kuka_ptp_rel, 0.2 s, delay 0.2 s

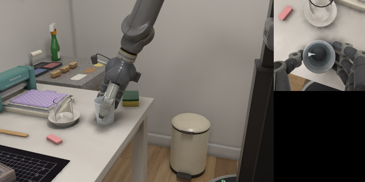R joints 70 50 -1 107 -138 0 -129, 259 -589 65, 11 -38 -92, -96 -28 0, 66, tips 0 -48 176, 30 41 178, 0 42 178, -30 40 178. Torso joints 819. Camera 1012 -217 448, -88 -30 -37, -33 95 0

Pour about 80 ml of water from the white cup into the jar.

GRIP(64.1)
SET_thumb({thumb_x 0.0, thumb_y -2.9, thumb_z 0.0})
SET_index({index_x 0.0, index_y -2.7, index_z 0.0})
SET_ring({ring_x 0.0, ring_y -2.7, ring_z 0.0})
